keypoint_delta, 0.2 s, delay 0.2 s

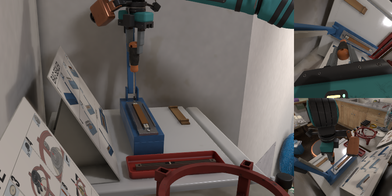R -36 171 1054, -1 100 4, 80 3 -60, 31. Camera 429, 1 31 95, 100 -2 0

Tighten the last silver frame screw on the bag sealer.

R501500500502501451497497544
